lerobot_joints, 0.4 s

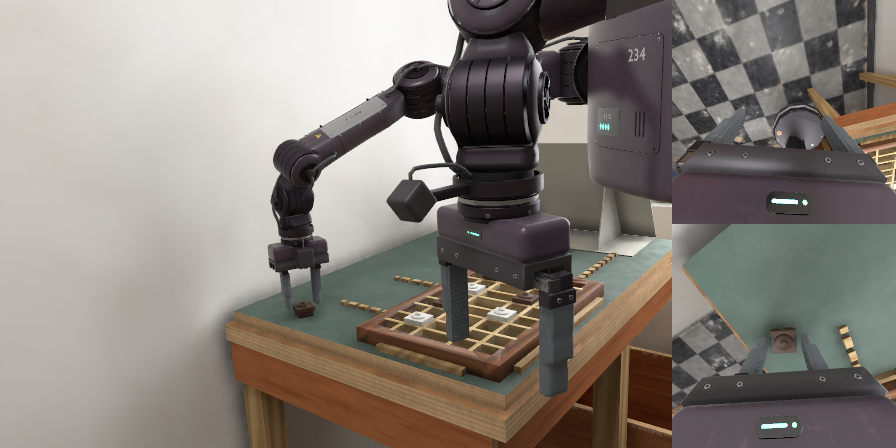R joints 91 27 -125 50 -62 23 12, 618 -309 57, 0 1 -100, -96 -29 0, 49. L joints 137 56 -142 99 -75 22 142, 477 373 236, 0 0 -100, 31 -95 0, 110. Torso joints 758. Base. Camera 655 824 462, -10 -97 -22, -99 12 -8
{"right_j1.pos": 91.2, "right_j2.pos": 27.0, "right_j3.pos": -125.4, "right_j4.pos": 50.3, "right_j5.pos": -62.1, "right_j6.pos": 22.7, "right_j7.pos": 12.1, "right_grip.pos": 44, "left_j1.pos": 136.7, "left_j2.pos": 56.3, "left_j3.pos": -142.3, "left_j4.pos": 99.2, "left_j5.pos": -75.3, "left_j6.pos": 21.9, "left_j7.pos": 142.5, "left_grip.pos": 100, "t1.pos": 757.9, "forward.pos": 0.0, "left.pos": 0.0, "turn_left.pos": 0.0}

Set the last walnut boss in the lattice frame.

{"right_j1.pos": 90.2, "right_j2.pos": 26.6, "right_j3.pos": -125.4, "right_j4.pos": 49.3, "right_j5.pos": -61.6, "right_j6.pos": 22.6, "right_j7.pos": 12.3, "right_grip.pos": 8, "left_j1.pos": 136.7, "left_j2.pos": 56.3, "left_j3.pos": -142.3, "left_j4.pos": 99.2, "left_j5.pos": -75.3, "left_j6.pos": 21.9, "left_j7.pos": 142.5, "left_grip.pos": 100, "t1.pos": 757.9, "forward.pos": -0.1, "left.pos": 0.1, "turn_left.pos": 0.0}
